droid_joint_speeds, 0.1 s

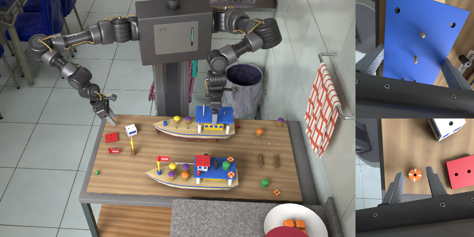R joints 104 77 -124 131 -55 4 51, 340 -352 50, 1 39 -92, 100 -1 0, 42. L joints 112 15 -113 110 -67 14 80, 481 118 139, 1 1 -100, 98 -22 1, 103. Torso joints 692. Base. Camera 1683 -233 1328, -71 11 -70, 16 99 -1

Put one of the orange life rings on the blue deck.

[-0.20, -0.07, -0.05, -0.06, 0.18, -0.14, -0.07, 0.61, -0.05, -0.01, -0.02, -0.02, 0.01, -0.04, 0.00, 0.16, -0.001, 0.000, 0.000, 0.00]
